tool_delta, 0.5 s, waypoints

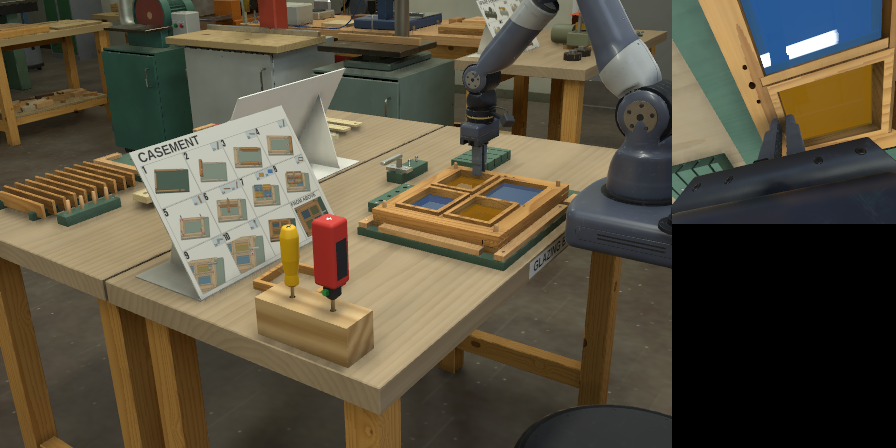R 321 571 1724, 0 100 0, -61 0 -79, 9. Base. Camera 642, -2 38 93, 100 4 0

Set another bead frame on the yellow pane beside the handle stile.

R500500500500500500515 B500500500
